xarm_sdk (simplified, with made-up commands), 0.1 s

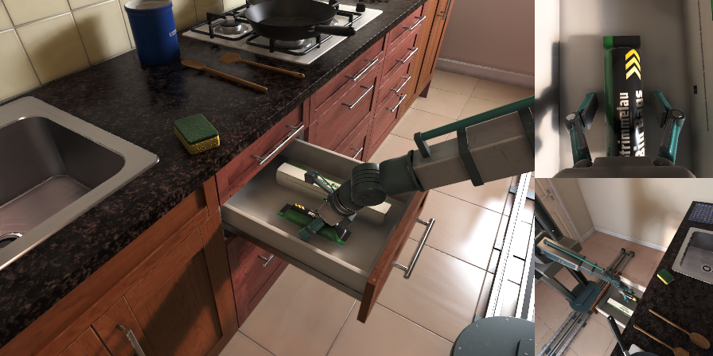R 650 137 19, 54 0 -84, 0 -100 0, 76. Base. Camera 368 713 714, 45 -62 -65, -82 -57 -3
arm.set_servo_cartesian([650.4, 136.6, 19.4, -180.0, -32.5, 0.0])
arm.set_gripper_position(673)
base.move(0.0, 0.0, 0.0)

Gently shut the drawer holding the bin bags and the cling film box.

arm.set_servo_cartesian([646.8, 136.5, 39.5, -180.0, -32.4, 0.0])
